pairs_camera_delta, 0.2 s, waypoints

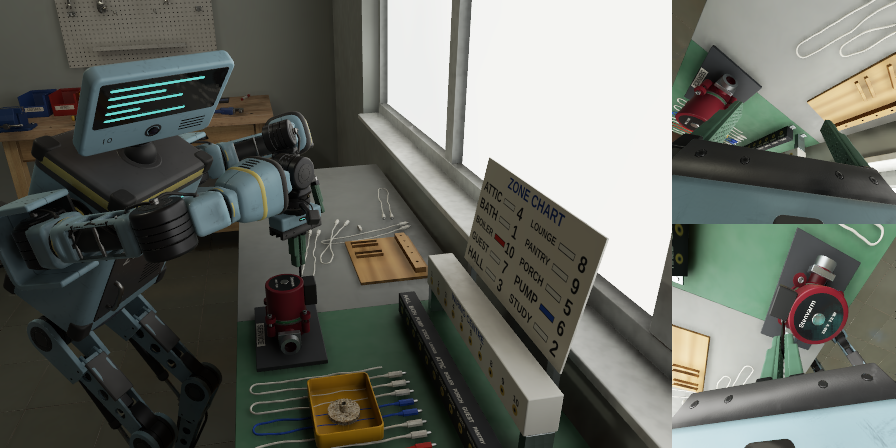R -85 80 1235, 3 92 40, -72 30 -63, 4. L -84 -23 1404, 28 95 14, 71 -30 63, 110. Base. Camera 737, -4 -92 -40

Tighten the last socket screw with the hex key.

R: position x=-1 y=+1 z=-2 rotation rx=-1.0 ry=-26.7 rz=-11.7 grip=-4 | L: position x=+0 y=+0 z=+0 | base forward=+0 left=+0 turn_left=+0.0
